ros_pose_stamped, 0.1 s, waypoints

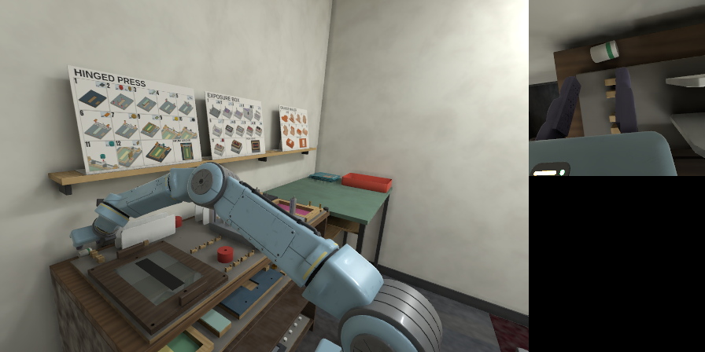R 876 67 861, 71 4 -70, 2 -100 -3, 41. Base. Camera 61 346 1254, 54 -81 -21, -82 -57 6
pose: {position: {x: 0.8758, y: 0.0667, z: 0.8608}, orientation: {x: -0.923, y: -0.005, z: -0.384, w: 0.020}}
gripper: {position: 0.0408}
base: {forward: 0.0000, left: 0.0000, turn_left: 0.000}

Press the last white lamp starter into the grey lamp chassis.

pose: {position: {x: 0.8771, y: 0.0663, z: 0.8595}, orientation: {x: -0.922, y: -0.022, z: -0.387, w: 0.013}}
base: {forward: 0.0001, left: 0.0005, turn_left: 0.000}
